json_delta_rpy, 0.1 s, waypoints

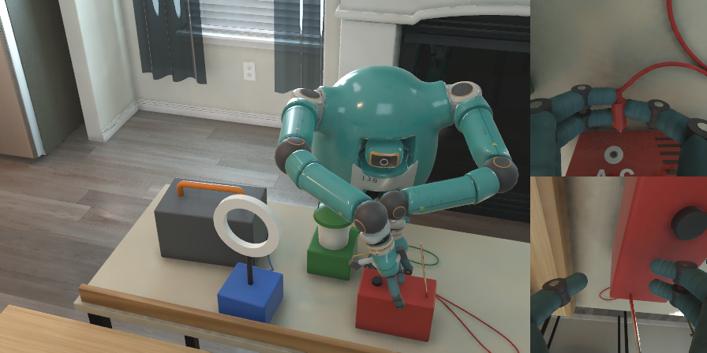R 653 -70 966, 5 33 -94, -100 10 -1, 60, tips 0 -39 137, 12 38 139, -12 38 139. L 482 -54 851, 5 -1 -100, 37 93 1, 5, tips 0 13 128, 12 -9 130, -12 -10 130. Base. Camera 1704 -395 2019, -83 2 -56, 4 100 -3

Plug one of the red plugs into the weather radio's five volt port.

{"right": {"position": {"x": -0.9, "y": 0.3, "z": 0.0}, "grip": 0.47, "thumb": {"thumb_x": 0.0, "thumb_y": -0.2, "thumb_z": 0.0}, "index": {"index_x": 0.0, "index_y": 0.0, "index_z": -0.4}, "middle": {"middle_x": 0.0, "middle_y": -0.1, "middle_z": 0.1}}, "left": {"position": {"x": 5.8, "y": -4.2, "z": 0.0}, "grip": 0.00, "thumb": {"thumb_x": 0.0, "thumb_y": -16.2, "thumb_z": -10.5}, "index": {"index_x": 0.0, "index_y": 15.1, "index_z": -9.4}, "middle": {"middle_x": 0.0, "middle_y": 15.6, "middle_z": -9.3}}, "base": {"forward": 0.0, "left": 0.4, "turn_left": 0.0}}
